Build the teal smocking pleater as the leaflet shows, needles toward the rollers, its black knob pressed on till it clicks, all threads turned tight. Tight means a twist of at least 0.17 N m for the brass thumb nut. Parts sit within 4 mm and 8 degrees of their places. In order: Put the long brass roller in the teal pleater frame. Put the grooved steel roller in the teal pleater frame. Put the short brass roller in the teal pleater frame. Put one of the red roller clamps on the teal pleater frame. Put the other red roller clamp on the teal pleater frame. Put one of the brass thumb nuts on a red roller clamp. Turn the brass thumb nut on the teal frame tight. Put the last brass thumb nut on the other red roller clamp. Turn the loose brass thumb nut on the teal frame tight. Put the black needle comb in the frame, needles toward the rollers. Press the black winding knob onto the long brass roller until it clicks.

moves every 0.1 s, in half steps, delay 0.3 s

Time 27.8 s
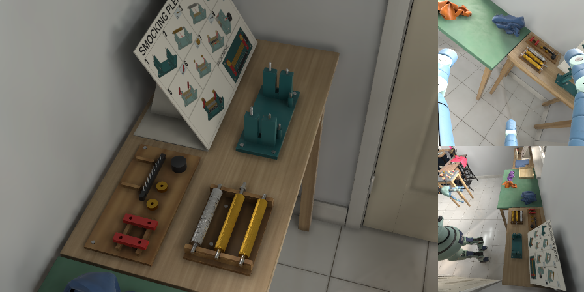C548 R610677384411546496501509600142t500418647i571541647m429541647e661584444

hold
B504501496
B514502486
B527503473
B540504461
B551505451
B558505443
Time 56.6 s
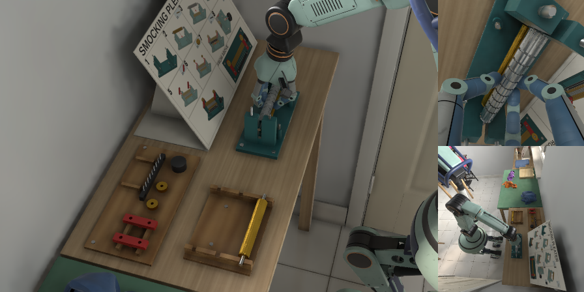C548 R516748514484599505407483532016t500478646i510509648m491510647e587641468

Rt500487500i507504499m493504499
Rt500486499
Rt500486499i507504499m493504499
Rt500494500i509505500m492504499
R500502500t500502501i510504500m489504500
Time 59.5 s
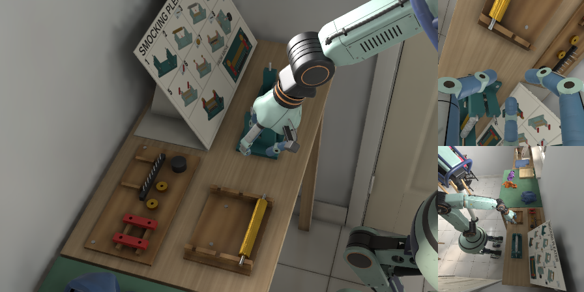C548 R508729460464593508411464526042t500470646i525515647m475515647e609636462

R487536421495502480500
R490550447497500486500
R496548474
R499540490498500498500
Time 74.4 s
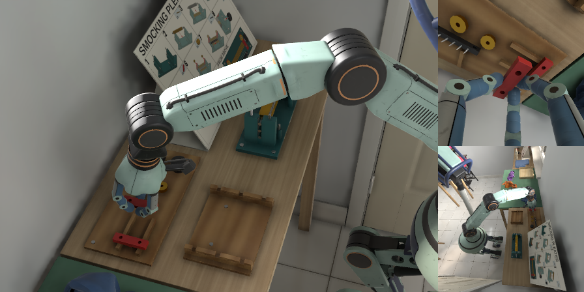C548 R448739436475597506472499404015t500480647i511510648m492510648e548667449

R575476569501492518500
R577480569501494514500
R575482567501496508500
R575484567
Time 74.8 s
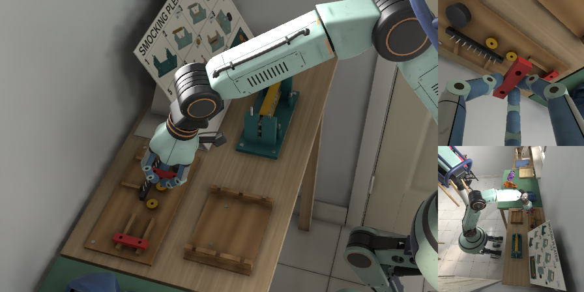C548 R462732448462592506477497403015t500480646i511510648m492510648e568650456

R573486567500500496500
R573488567497504492500
R573490567497506486500
R573490567497508480500
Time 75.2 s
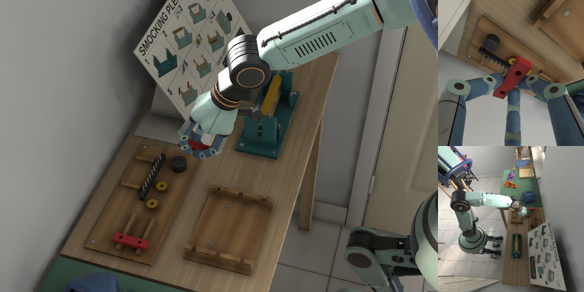C548 R478728463455589505481496402015t500480646i511510648m492510648e587641461

R573492569497510478500
R571494567497510478500
R564500562497510478500
R554508550499508480500
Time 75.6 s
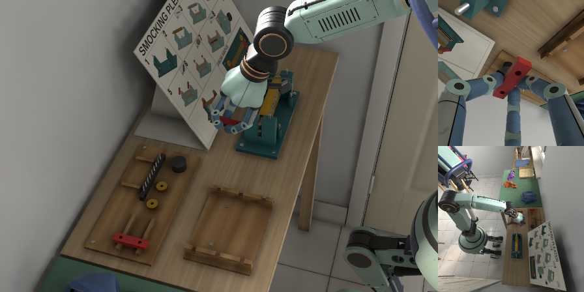C548 R494725478462593504477495403015t500480646i511510648m492510648e598638461

R530520530499504488500
R511526513500502494500
R502518504
R500506500
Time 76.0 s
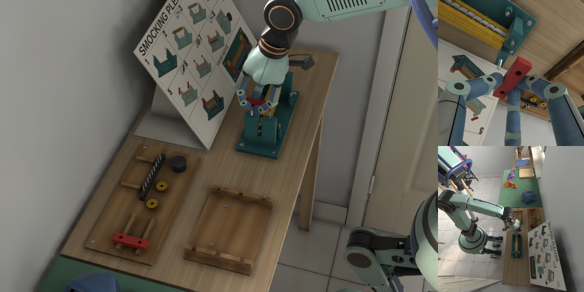C548 R509726491476597504470496405015t500480646i511510648m492510648e600637460

hold
hold
R500502504492498503500
R498504506486498503500
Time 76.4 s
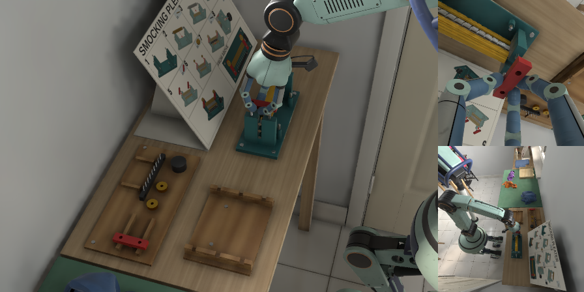C548 R510729493478598503469497405015t500480646i511510648m492510648e599637460

R498502506488498503500
hold
hold
hold
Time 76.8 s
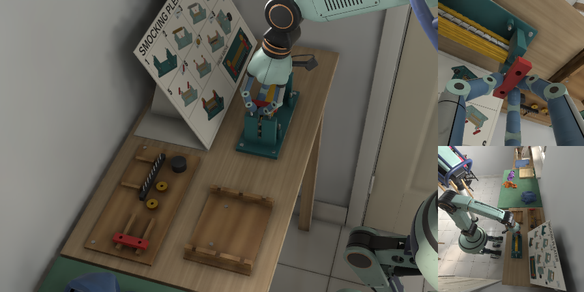C548 R510730493477597498470491405015t500480646i511510648m492510648e598638461

R500506500
R502514500
R502518500
R500518500
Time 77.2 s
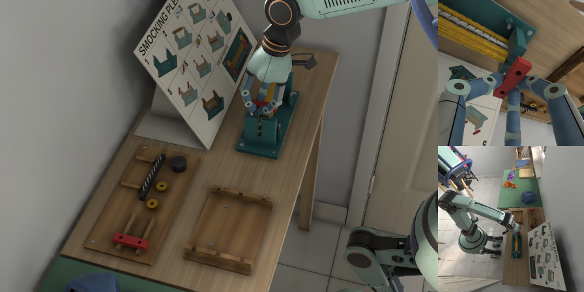C548 R510730493477597496471489405015t500480646i511510648m492510648e597638461

R500518500
R500518500
R500516500
R500516500
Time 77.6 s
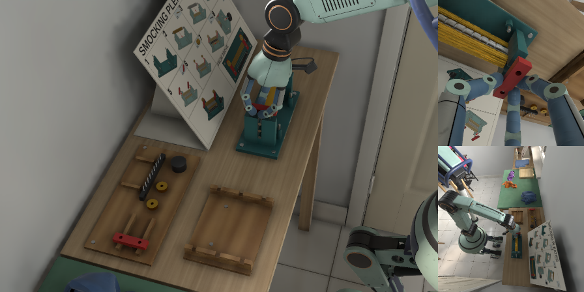C548 R510733493477597496471489405015t500480646i511510648m492510648e596638461

hold
R500502500500502500500
hold
hold
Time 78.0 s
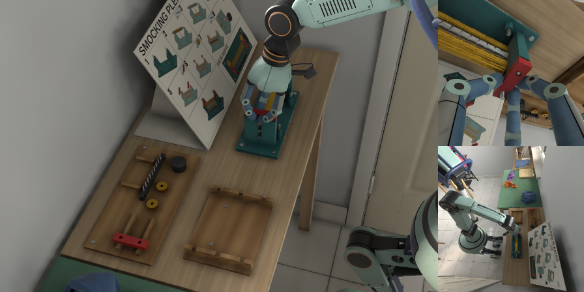C548 R510737493477597496471489405015t500480646i511510648m492510648e595638462

Rt500494499i504497499m498501500
Rt500496498i507496499m496502500
Rt500495499
Rt500493500i506496499
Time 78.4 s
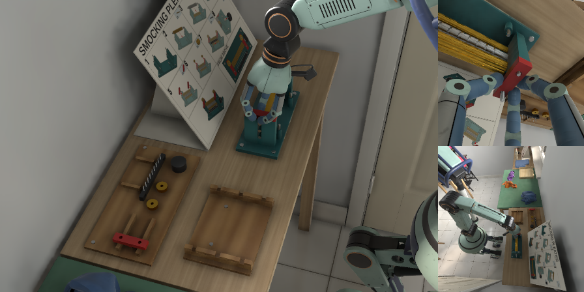C548 R510737493477597496470489405015t500480646i511510648m492510648e595638462

Rt500491501i503495499m500500501
Rt500493501i500494499m501499500
Rt500496501i498494500m502499500
R502502500t500496502
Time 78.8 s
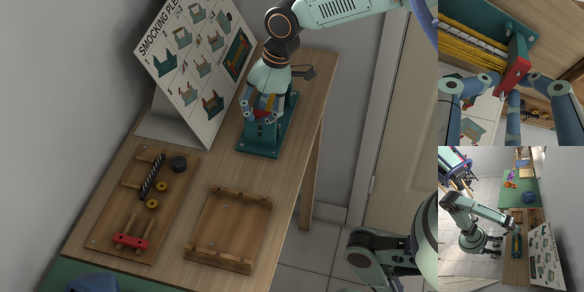C548 R510737493477597496470489405024t500474645i516509647m488512648e595638462

Rt500496502i498495500
R502502502t500496502i496496499
Ri495496498
Ri493496497
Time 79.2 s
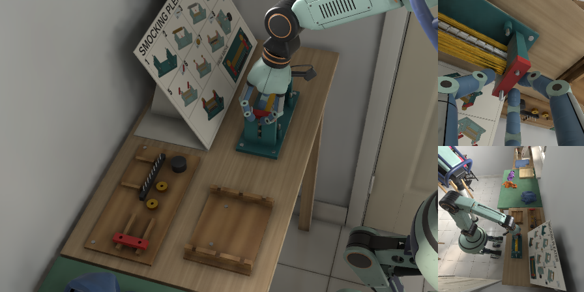C548 R510737493476597496470489405027t500468646i516508648m490511648e595638462

hold
R502500502t500496501i495496497
R500486502t500496500i497497497
R498472500i498497498
R489460491500498504500t500500499i500496498
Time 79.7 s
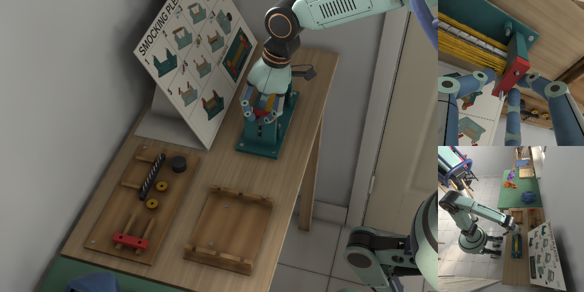C548 R510737493477597496470489405025t500468647i513508647m490511648e595638462

R476460476503494508500t500502500i502496499
R455480453507490512500t500502500i502500501m499499500
R437502434509486515500i501503501m498498499
R431512425509484519500m497498499
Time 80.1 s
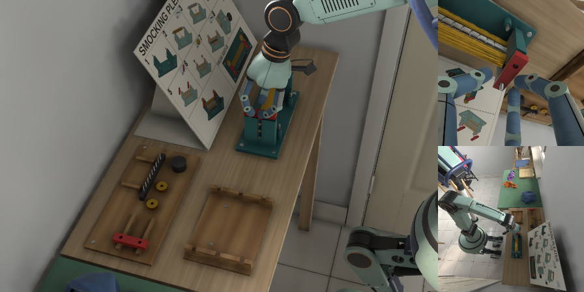C548 R509732492476597496471489405026t500465647i511506645m490511648e597638461

R431512425509484519500i500502501m497499499
R431512425509486517500m498499499
R429514423509488515500
R429512423507492512500
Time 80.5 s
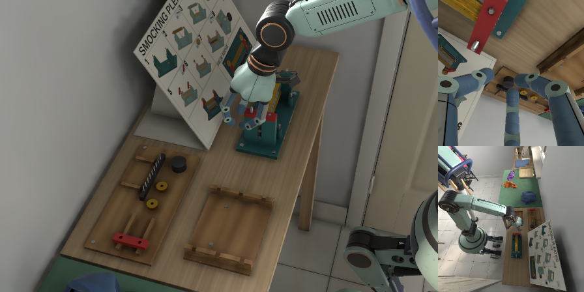C548 R497730479466594500481493402025t500466647i513507646m489509648e596638461

R429512423505496508500
R427512425
R427512425502502498500
R427510425499506492500
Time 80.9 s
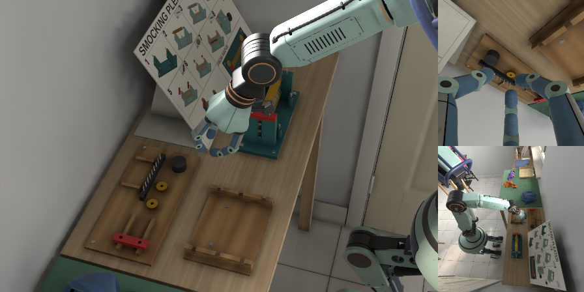C548 R482732463457590503490498401027t500466647i513508647m487508647e588640461

R427510425499510490500
R427510425497512486500
R425510425497514482500
R425510423497516482500
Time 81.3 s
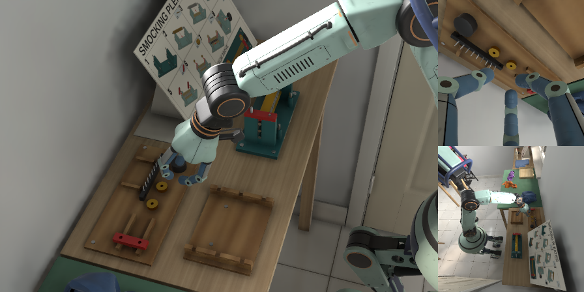C548 R466734447459591505488500401027t500466647i513508647m487508647e572647457

R429512427497516484500
R442524442495514486500
R457536459497510490500
R477540482498504496500
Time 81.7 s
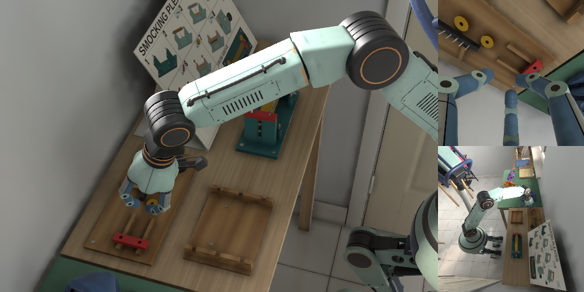C548 R450736431471596507477500403027t500466647i513508647m487508647e551663447

R494534494
R500518502
hold
R500502500500500500500
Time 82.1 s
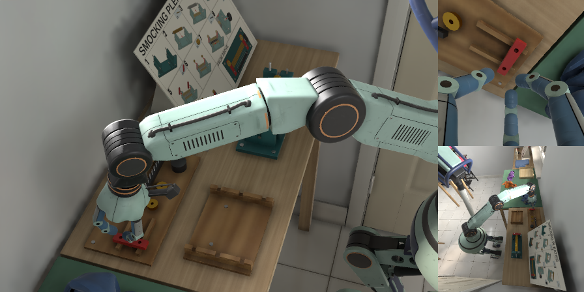C548 R441743421480598507470500405027t500466647i513508647m487508647e538682439

hold
R500502500
R500514500
R500526500
R500532500
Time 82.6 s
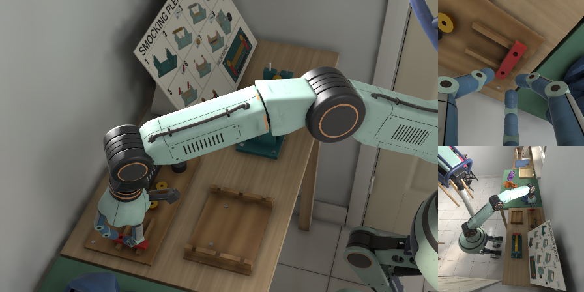C548 R441746421479598506470500405027t500466647i513508647m487508647e538682440

R502534500
R502532500
R500524500
R500514500
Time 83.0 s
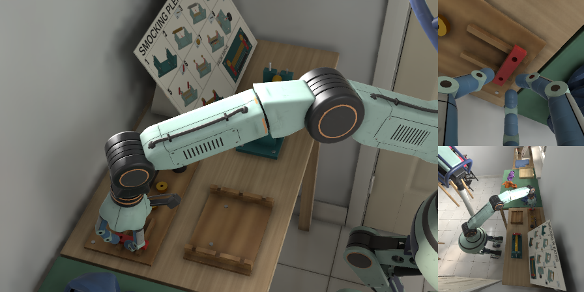C548 R441750421479598506470500405027t500466647i513508647m487508647e537682440

hold
R500502500502500500500
hold
Rm500499501
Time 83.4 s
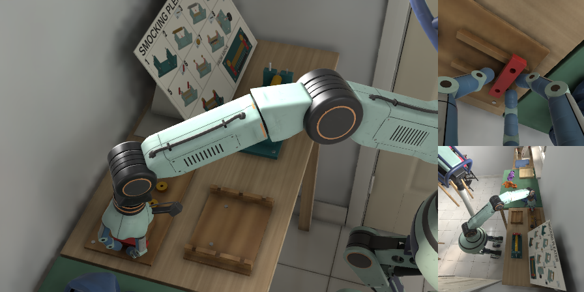C548 R441755421479598506470500405026t500466647i513508647m487508646e537683440

Rt500506501i495497499
Rm503498500
Rt500507500i495497498
Rt500508499i494497498m504498500
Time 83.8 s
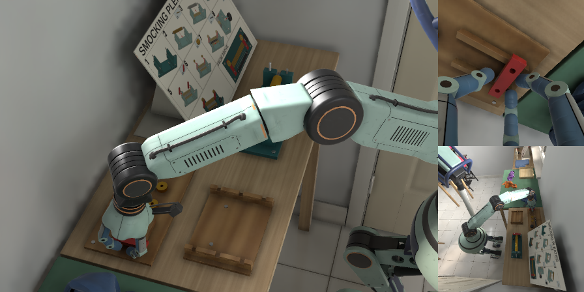C548 R441755421479598507470501405027t500466647i513508647m487508646e537683440

Ri495497498
Rt500508499i495497498m504497500
Rt500509498i495495498m505497499
Rt500510497i496493497
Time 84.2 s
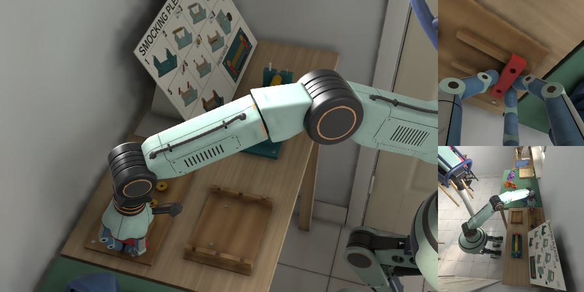C548 R441755421479598507470501405016t500474647i508505646m489506647e537683440

Rt500512496i496491497
Rt500513495i495490496
Rt500514494i495490495
hold
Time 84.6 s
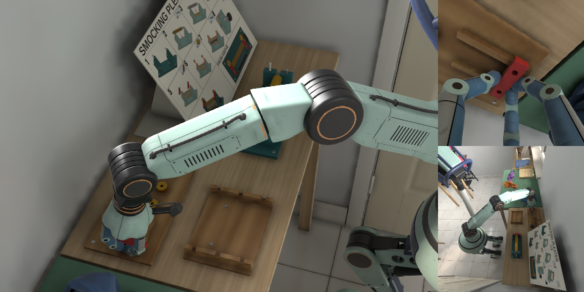C548 R441755421479598507470501405012t500476648i506506646m491506647e537683440

hold
R500484500
R500466500
R502444504
R507434510500500502500
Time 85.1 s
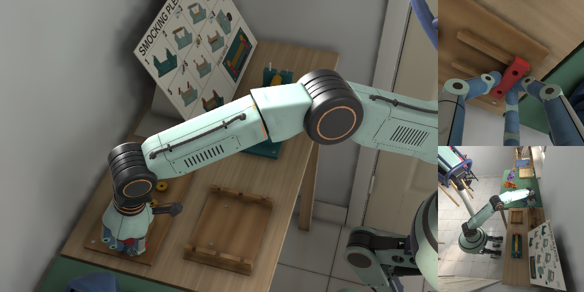C548 R441755421479598507470501405012t500477647i506506646m492507648e537683440

R515432521500498504500
R529442536502496506500
R544454561503494510500
R559466578505490512500
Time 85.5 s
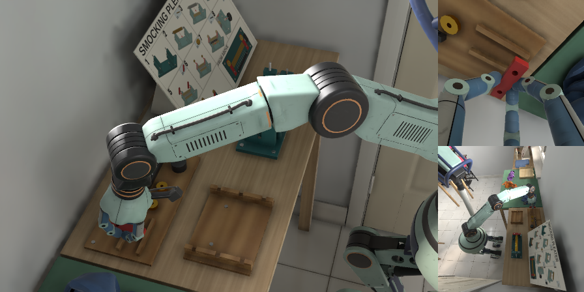C548 R442743423478597507470500405012t500477647i506506646m492507648e539680440

R566476584505490512500
R568482586505490514500
R568482588505490514500
R568482588505490512500
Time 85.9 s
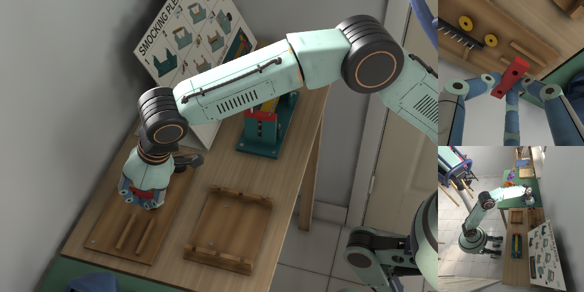C548 R452734436470595508476501403012t500477647i506506646m492507648e552662448

R566484588505490512500
R566486588505492510500
R568486588503494508500
R566486588502496504500
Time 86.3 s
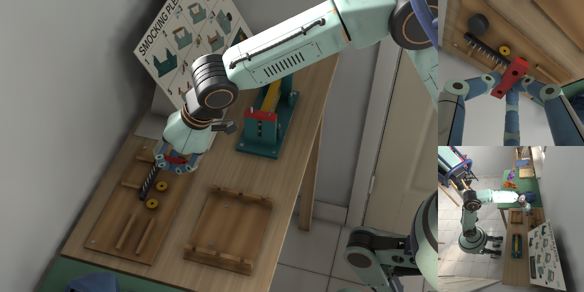C548 R467730455459591509483502401012t500477647i506506646m492507648e571648458

R566488590
R564490590500502498500
R564490588500504494500
R564492588499506490500
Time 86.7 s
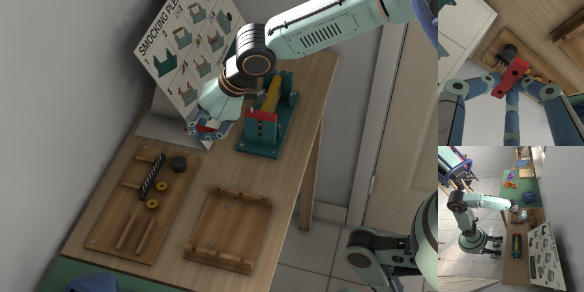C548 R481727474454588508488503401012t500477647i506506646m492507648e588640462

R564494588497508486500
R564494590495510484500
R564496590495510484500
R564496590497510482500
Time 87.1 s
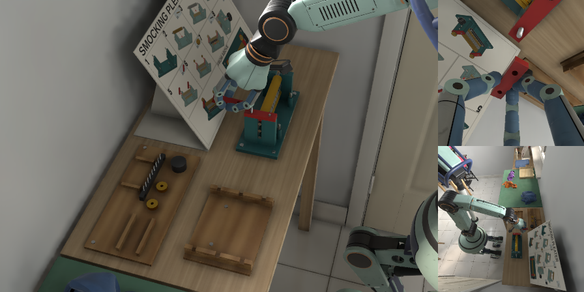C548 R495726493458590508485502401012t500477647i506506646m492507648e597638461

R562496590497510482500
R562496588497510484500
R558502582497508484500
R551508571497508486500
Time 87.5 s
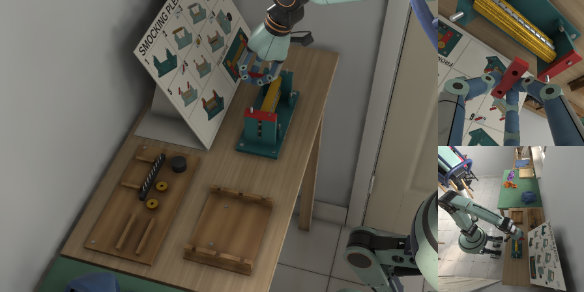C548 R510725513469595507478501402012t500477647i506506646m492507648e597638461

R531520546497506490500
R513528517
R502520504
hold
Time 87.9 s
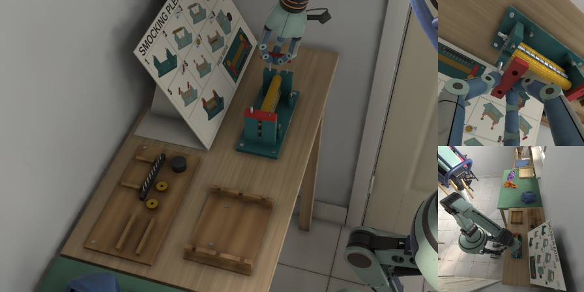C548 R522726529478597506473500404012t500477647i506506646m492507648e593639465

hold
hold
R500506500502502500500
R502514500502504502500
R502518500
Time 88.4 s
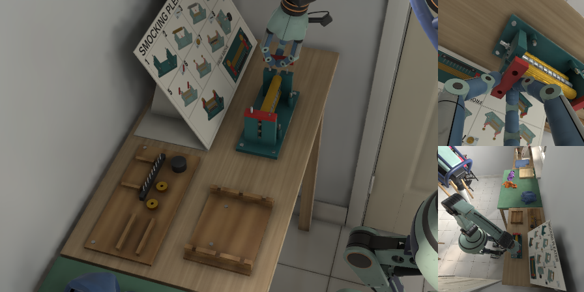C548 R522729530479598506472500404012t500477647i506506646m492507648e591640467

R500518500
R500520500
R500520500
R500520500
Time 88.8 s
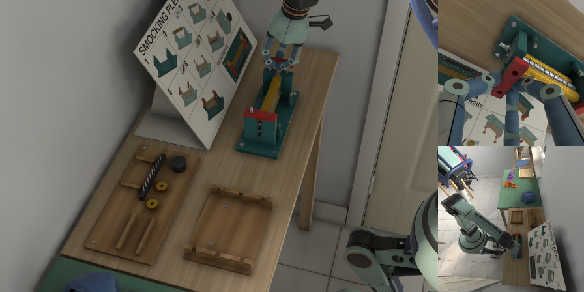C548 R523731530479597507471501404012t500478647i506506646m492507648e591640467

R500518500
R500510500
hold
hold
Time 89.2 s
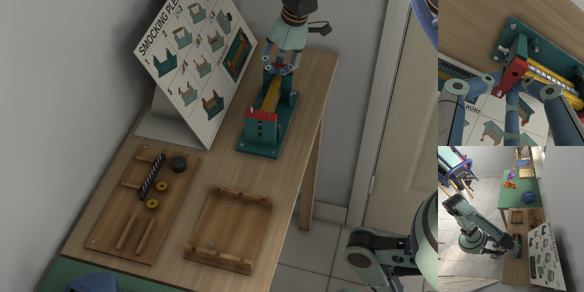C548 R522736530479597507471501404012t500478647i506506646m491507648e590640468

Rt500494499i504502500m498501500
Rt500496498m496502500
Rt500495498
Rt500493499i504502499
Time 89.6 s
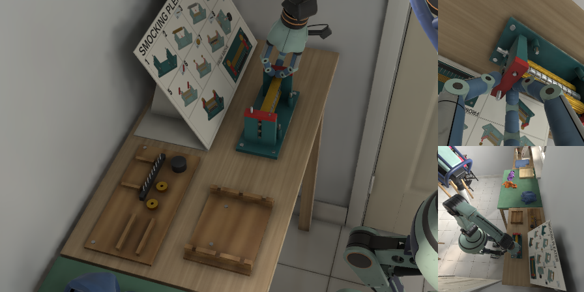C548 R522737530479597507471501404012t500478647i506506646m492507648e590641468

Rt500491501i504502500m499500500
Rt500494502i504501501
Rt500498501i502499501m499499499
hold
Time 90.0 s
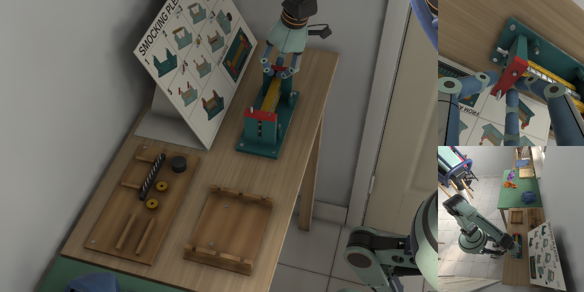C548 R522737530479597507471501404021t500471645i510508646m488509648e590641468

hold
R500484500t500509500i509504501m490505500
R498466498
R493452492500498502500
R483448481502494504500i503502500
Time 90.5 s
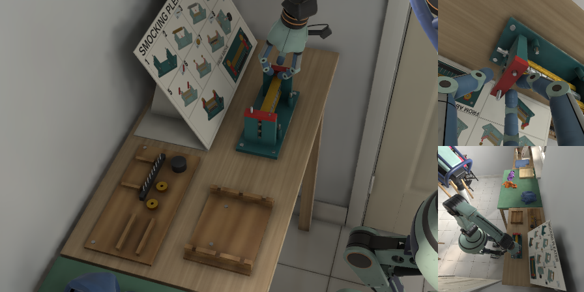C548 R522737530479597507471501404027t500466647i513508646m487508647e590641468

R459464457509486509500
R437482434513480515500
R429494423513478515500
R429498423513478515500
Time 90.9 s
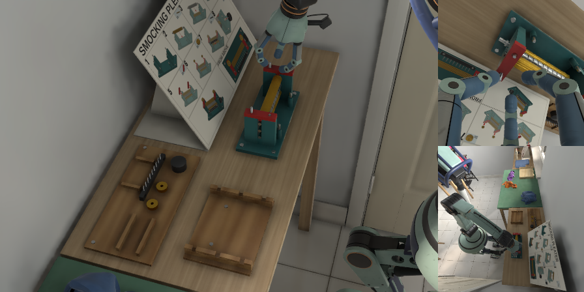C548 R521728528477597508472501404034t500474647i521512647m478513647e593639465

R429500423513478515500
R426500421511480513500
R426502421509482507500
R424508421506482502500
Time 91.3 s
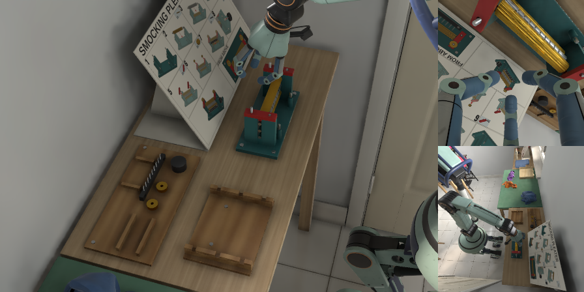C548 R506725513466593513487509401035t500475647i522513647m478513647e596638462

R427512423504484498500
R427512425502486494500
R425514423497488488500
R425518423495488482500
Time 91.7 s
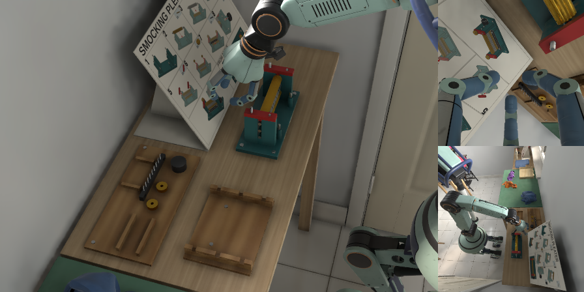C548 R490726496459590514500516401035t500475647i522513647m478513647e593639462

R425520425495490478500
R425522425495492478500
R427528427495492478500
R433534432495492478500
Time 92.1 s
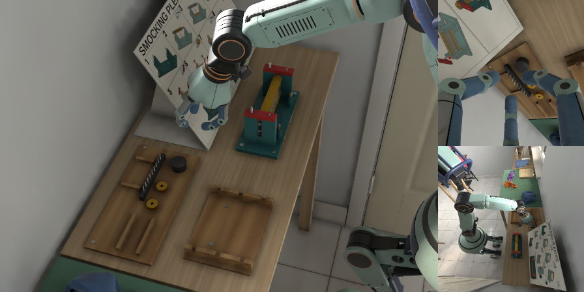C548 R474729480467594510511515402035t500475647i522513647m478513647e577645463

R453552451495494484500
R474568476497498492500
R489560491
R498544498
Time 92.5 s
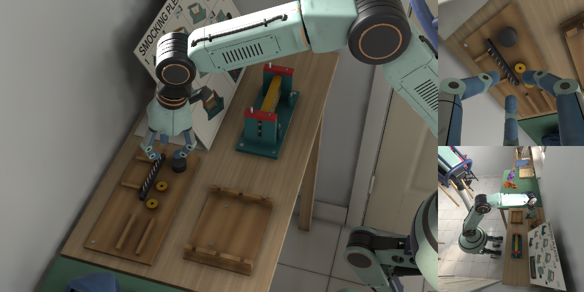C548 R459735464483598506518509402035t500475647i522513647m478513647e555659460

R500524500
hold
hold
hold
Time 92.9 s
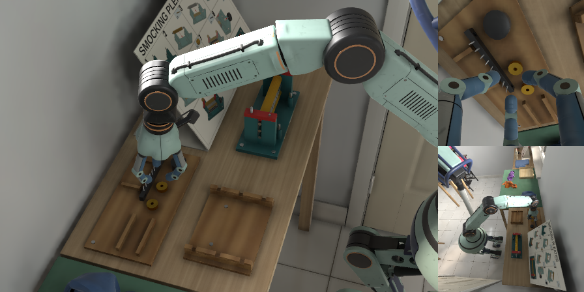C548 R456747460487599505520507402035t500475647i522513647m478513647e548666459

R504512500t500503499i497498498m504498498
R504524500t500506498i492495497m508495497
R502530500t500502499i497498499m503498499
R502532500t500504499i494496498m506496498
